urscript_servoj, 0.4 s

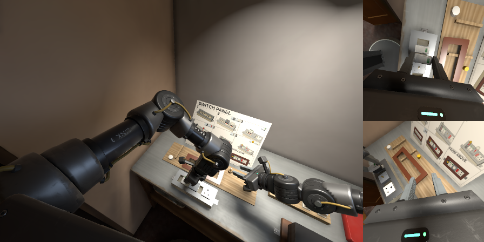R joints 72 44 -125 109 8 -23 -106, 513 -152 145, 49 58 -64, 76 -65 0, 41. L joints 82 -11 -125 87 -77 -9 85, 435 73 107, 9 34 -93, 96 -28 -1, 44. Torso joints 933. Base. Camera 129 22 792, 68 20 -70, 28 -96 0
servoj([1.2595, 0.7704, -2.1747, 1.9036, 0.1333, -0.4037, -1.8432]) # right
rq_move(160) # right
servoj([1.4227, -0.1841, -2.1887, 1.5134, -1.3383, -0.1513, 1.4763]) # left
rq_move(153) # left
set_torso([0.933])
set_base([0.000, 0.000, 0.0000])

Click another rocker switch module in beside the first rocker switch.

servoj([1.3783, -0.1952, -2.2045, 1.4567, -1.3257, -0.1610, 1.4806]) # left
rq_move(176) # left
set_base([0.000, 0.000, -0.0003])
